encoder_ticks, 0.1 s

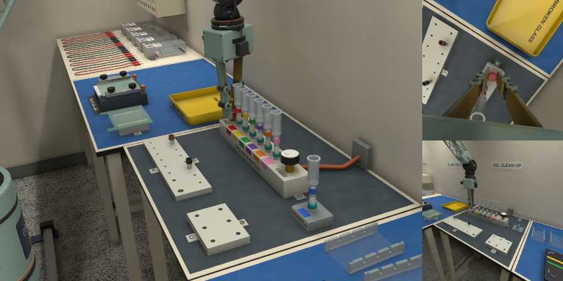R joints 2 32 102 1 46 64, 778 -26 87, 0 1 -100, 92 39 1, 26. Torso joints 21. Base. Camera 307 -1204 600, 29 85 -44, 93 -35 -7
2074,2407,3213,2058,2572,2778,26,21,0,0,2048

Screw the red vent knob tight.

2074,2407,3213,2057,2569,3006,20,21,0,0,2048
